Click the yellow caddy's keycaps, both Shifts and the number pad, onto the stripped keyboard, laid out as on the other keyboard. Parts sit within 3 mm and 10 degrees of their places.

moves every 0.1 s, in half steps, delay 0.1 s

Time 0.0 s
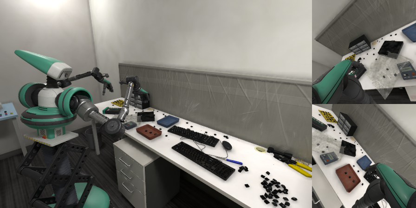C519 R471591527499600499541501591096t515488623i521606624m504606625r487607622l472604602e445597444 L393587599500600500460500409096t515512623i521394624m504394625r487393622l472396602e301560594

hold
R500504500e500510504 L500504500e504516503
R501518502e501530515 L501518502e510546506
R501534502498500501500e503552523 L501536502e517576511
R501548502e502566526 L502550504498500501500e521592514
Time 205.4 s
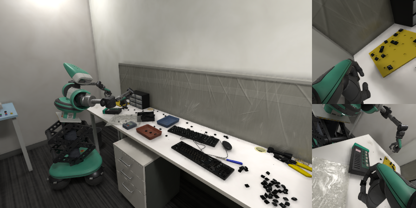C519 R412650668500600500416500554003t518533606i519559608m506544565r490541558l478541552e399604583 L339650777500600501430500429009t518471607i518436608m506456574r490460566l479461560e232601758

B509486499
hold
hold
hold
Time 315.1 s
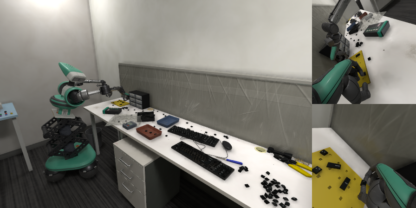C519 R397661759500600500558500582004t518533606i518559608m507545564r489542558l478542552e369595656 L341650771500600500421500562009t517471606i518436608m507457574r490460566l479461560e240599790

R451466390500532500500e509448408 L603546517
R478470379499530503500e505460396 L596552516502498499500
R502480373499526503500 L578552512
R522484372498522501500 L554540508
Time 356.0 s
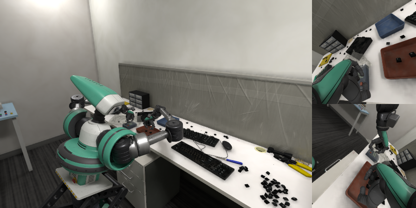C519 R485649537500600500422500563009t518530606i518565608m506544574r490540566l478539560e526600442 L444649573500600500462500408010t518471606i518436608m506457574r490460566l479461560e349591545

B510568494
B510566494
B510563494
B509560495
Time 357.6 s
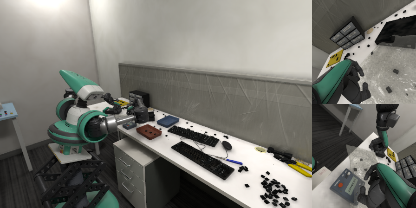C519 R440649594500600500426500567009t518530606i518565608m506544574r490540566l478539560e477600497 L401649632500600500457500410010t518471606i518436608m506457574r490460566l479461560e305591608

B500505500
B501511499
B502517498
B504523498
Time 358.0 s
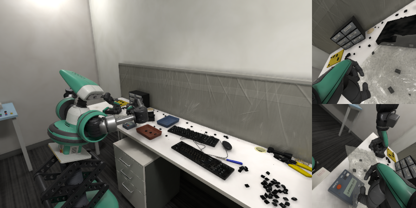C519 R439649595500600500426500567009t518530606i518565608m506544574r490540566l478539560e475600499 L400649634500600501457500410010t518471606i518436608m506457574r490460566l479461560e304591610

B504528497
B505533496
B505538496
B506543496
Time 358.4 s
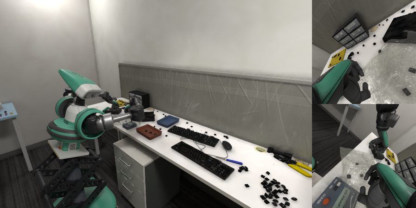C519 R432649605500600500426500568009t518530606i518565608m506544574r490540566l478539560e468600507 L393649643500600501456500410010t518471606i518436608m506457574r490460566l479461560e298591620

B507547495
B508552494
B508556494
B509559494
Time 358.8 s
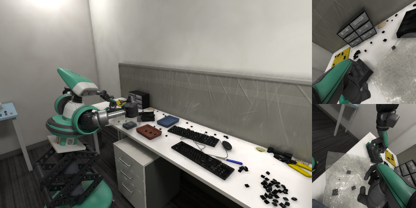C519 R421649620500600500427500569009t518530606i518565608m506544574r490540566l478539560e456600521 L383649659500600501455500411010t518471606i518436608m506457574r490460566l479461560e287591636

B509562494
B510566493
R500500500 B510569492
B510571492
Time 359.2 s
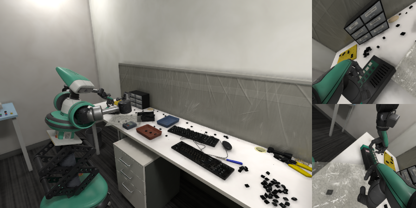C519 R407649640500600500429500570009t518530606i518565608m506544574r490540566l478539560e441600540 L370649680500600501453500412010t518471606i518436608m506457574r490460566l479461560e274591659

B510572493
B511574493
B512575492
B511575492
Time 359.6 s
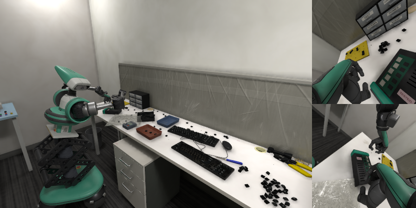C519 R392649664500600500430500572009t518530606i518565608m506544574r490540566l478539560e423600563 L355649705500600501451500413010t518471606i518436608m506457574r490460566l479461560e259591685

B511575492
B511575492
B511575492
B511574492
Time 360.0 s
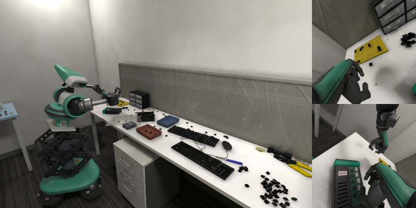C519 R376649689500600500432500573009t518530606i518565608m506544574r490540566l478539560e406600586 L340649730500600500449500414010t518471606i518436608m506457574r490460566l479461560e244591713

B511572492
B510570493
B510567493
B510565493
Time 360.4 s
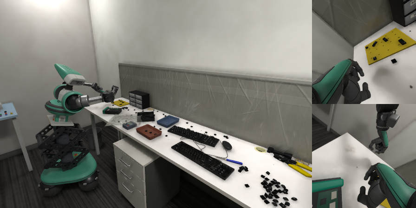C519 R362649713500600500434500575009t518530606i518565608m506544574r490540566l478539560e389600610 L327649755500600500447500415010t518471606i518436608m506457574r490460566l479461560e231591740

B509562493
B508558494
B508554494
B507550495
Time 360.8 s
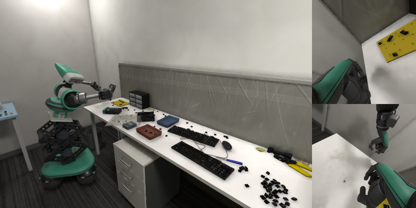C519 R351649733500600500435500576009t518530606i518565608m506544574r490540566l478539560e375600630 L316649776500600500445500416010t518471606i518436608m506457574r490460566l479461560e219591763

B507546495
B506541496
B505536496
B504531497
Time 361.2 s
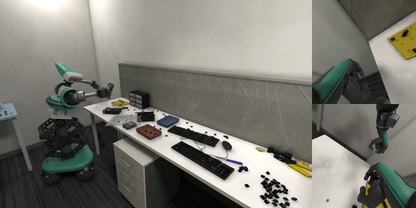C519 R343649747500600500436500577009t518530606i518565608m506544574r490540566l478539560e365600646 L310649790500600500444500417010t518471606i518436608m506457574r490460566l479461560e211591781

B504526497
B503521498
B502515498
B501509499
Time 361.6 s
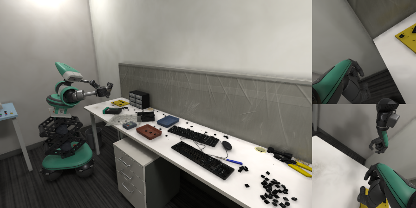C519 R338649756500600500437500578009t518530606i518565608m506544574r490540566l478539560e359600655 L305649800500600500444500417010t518471606i518436608m506457574r490460566l479461560e207591792

hold
hold
hold
hold
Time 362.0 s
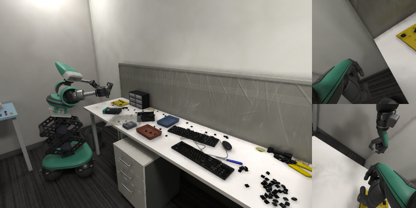C519 R337649757500600500437500578009t518530606i518565608m506544574r490540566l478539560e358600657 L304649801500600500444500417010t518471606i518436608m506457574r490460566l479461560e206591794

hold
R510502506
R523508511
R544526520
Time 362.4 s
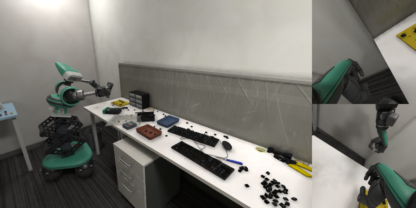C519 R339650758500600500437500578009t518530606i518565608m506544574r490540566l478539560e358601657 L304649801500600500444500417010t518471606i518436608m506457574r490460566l479461560e206591794

R557544527500498500500
R559560528
R550564524
R532554515e489522526
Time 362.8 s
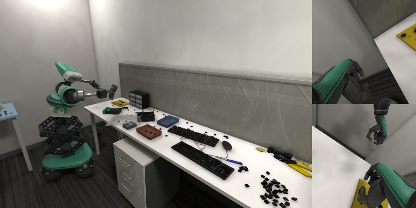C519 R349658763499600500436500577009t518530606i518565608m506544574r490540566l478539560e356607663 L304649801500600500444500417010t518471606i518436608m506457574r490460566l479461560e206591794

R517534507
R506514504
hold
hold
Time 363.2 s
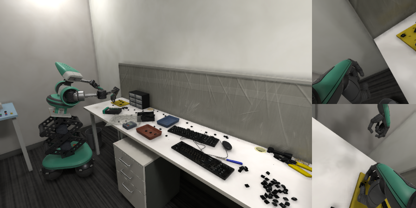C519 R353666765499600500436500577009t518530606i518565608m506544574r490540566l478539560e354610667 L304649801500600500443500417010t518471606i518436608m506457574r490460566l479461560e206591794

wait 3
R501498497
R501496497
hold
hold
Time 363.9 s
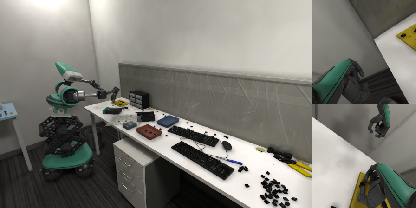C519 R354666765500600500436500577009t518530606i518565608m506544574r490540566l478539560e354610667 L304649801500600500444500417010t518471606i518436608m506457574r490460566l479461560e206591794

hold
R503508501497496499500
R505514502
R504518503498496501500
R501516502
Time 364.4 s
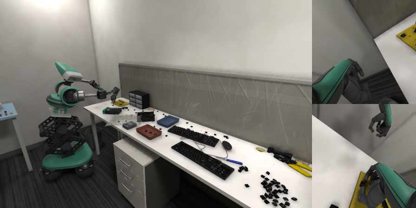C519 R354667765500600499435501576009t518530606i518565608m506544574r490540566l478539560e353611668 L304649801500600500444500417010t518471606i518436608m506457574r490460566l479461560e206591794

R500510500
hold
hold
hold
R499498498500506496500
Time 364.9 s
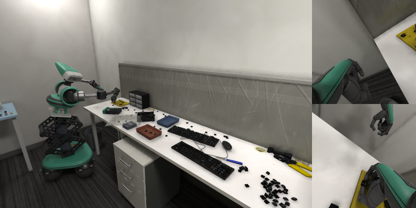C519 R354670765500600499434501575009t518530606i518565608m506544574r490540566l478539560e353612669 L304649801500600500444500417010t518471606i518436608m506457574r490460566l479461560e206591794

R499498498499508494500
R499498498
R499498498500502500500
hold
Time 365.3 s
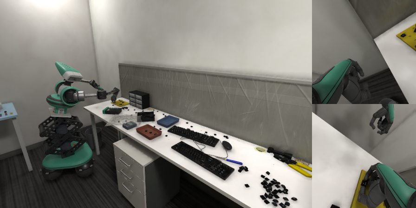C519 R355670765502600498437503578009t518530606i518565608m506544574r490540566l478539560e354611668 L304649801500600500444500417010t518471606i518436608m506457574r490460566l479461560e206591794

hold
R499498498500498500500
R499498498500496500500
hold
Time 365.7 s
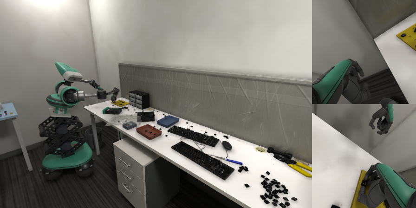C519 R354669765502600498437503578009t518530606i518565608m506544574r490540566l478539560e354611668 L304649801500600500444500417010t518471606i518436608m506457574r490460566l479461560e206591794

hold
Rt500503500i500497500
Rt500505500i501495500
R500498500
Ri501495500
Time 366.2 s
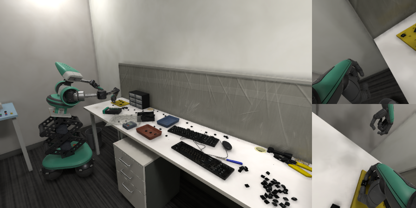C519 R354669765502600498436502577008t518531606i518564608m506544574r490540566l478539560e354611668 L304649801500600500444500417010t518471606i518436608m506457574r490460566l479461560e206591794

Rt500499499i500499499
Rt500501498i500497498m500500498r500501498l501500498
Rm500500497r500500497
Rt500504499i500497499m500500497l501500497
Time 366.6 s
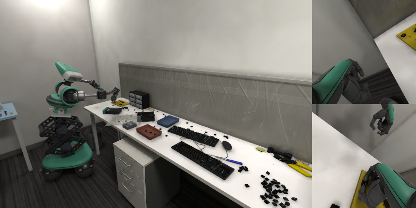C519 R355669765502600498436503577004t518532606i518560607m506544574r490540566l479539559e354611668 L304649801500600500444500417010t518471606i518436608m506457574r490460566l479461560e206591794

Ri500497499m500500497r500500497
Rm500500497r500500497l500500498
Ri501496499m500500497l500500498
R500498500m500500497r500500497l500500498
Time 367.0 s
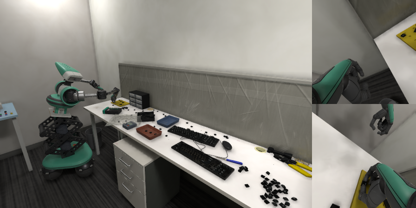C519 R354669765502600498436502577003t517533606i518560607m506544570r490540562l479539556e354611668 L304649801500600500444500417010t518471606i518436608m506457574r490460566l479461560e206591794

R499486498
R499472498t501504498m500500497l500501498
R504462491502508499500t501504498m500501498r499501498
R510460479502522499500i500498499m500501498 L502498499
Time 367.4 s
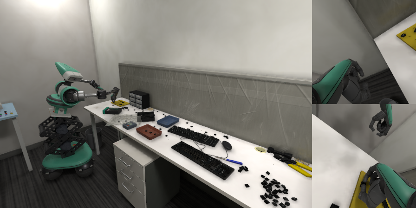C519 R354666765502600498436503577000t518536605i519556607m506544566r491540559l479540554e354610668 L304649801500600500444500417010t518471606i518436608m506457574r490460566l479461560e206591794

R519466459500546500500t500499502i500500502m500500509r500500507l500499506e530460426 L512500496
R529474442500566500500t499502502i500497502e530448404 L529502494
R534480431503578501500 L558502491
R533480429504580503500t499504501i500496500 L586504488500498500500
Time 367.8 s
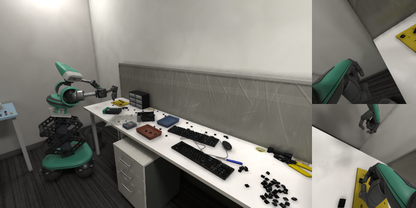C519 R357660759503600498456503590000t518537605i519556607m506544569r490540562l478539556e359602654 L306649801500600500443500417010t518471606i518436608m506457574r490460566l479461560e209590794

R527484439502568504500t500504500 L588508487
R513492469501538502500t500502500i500499500 L550504492
R503498492t501502498i501496498m500500499 L513500498
Rm500500497r500500497l501500498
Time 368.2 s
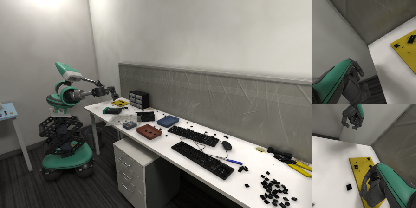C519 R364657745501600499505501600000t517540607i519553609m506544574r490540566l478539559e361595638 L322651799499600500444500417010t518471606i518436608m506457574r490460566l479461560e226586794

L498498501
Rm500500497l501500497
R498500501500496500500i500498499m500500498r500500498
R495500512500486500500t500499500i499502500m500500499r499500500l500501500
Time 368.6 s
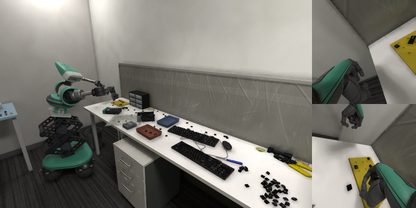C519 R364657745501600499507501600000t518540606i520551608m506544571r490540563l479539557e361595638 L322650799500600500444500417010t518471606i518436608m506457574r490460566l479461560e225586794

R489502523501470502500t500493502i499509500m500500502r500500502l500500502
R482506543501446502500t500490502i498513500m500499504r500501503
R477512557501428502500r500500502l500500502
R472524568500424500500t500495500i499506500m500500502r500500502l500500502
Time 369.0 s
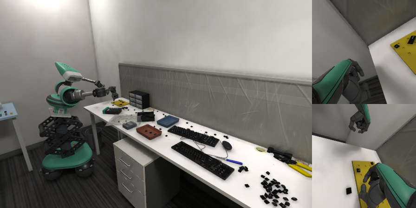C519 R362657750501600499485501599002t518534607i518559608m507544572r490540564l479539558e361599644 L322650799500600500444500417010t518471606i518436608m506457574r490460566l479461560e225586794

R472532568500430500500t500498499
R477534548502448499500e469532585
R488530524502470499500
R497516508502488499500
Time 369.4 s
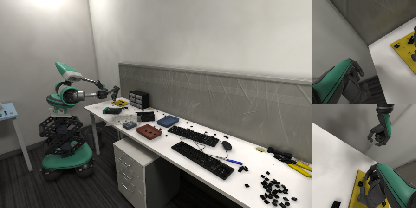C519 R356663763499600499440500580009t517530607i518565608m507543574r490540566l479539560e355609664 L322651799500600500444500417010t518471606i518436608m506457574r490460566l479461560e225586794

hold
R502500499
hold
hold
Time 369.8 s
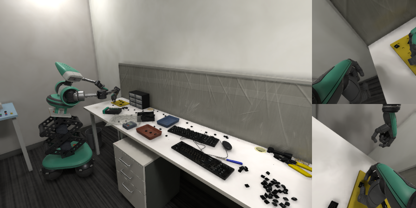C519 R356665764499600500436500577010t517529607i518565608m507543574r490540566l479539560e354610667 L322650799500600500444500417010t518471606i518436608m506457574r490460566l479461560e225586794

hold
R503506501
R504516503499500498500
R503520501
